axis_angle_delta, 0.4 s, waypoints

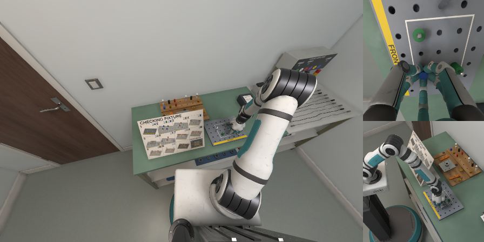R 515 -216 41, 7 -1 -100, 72 -69 6, 13, tips 0 -15 145, 14 -5 145, 8 12 145, -9 11 145, -14 -5 145. Base. Camera 16 186 861, 59 0 -81, 0 -100 0

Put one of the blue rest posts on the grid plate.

position: 0.0 0.0 -0.4; rotation: 0.32 -0.91 0.28 1.0; gripper: 1.5; thumb: 0.0 -0.1 0.0; index: 0.1 0.0 0.0; middle: 0.0 0.1 0.0; ring: 0.0 0.1 0.0; little: -0.1 0.0 0.0
base: 0.0 0.0 0.0
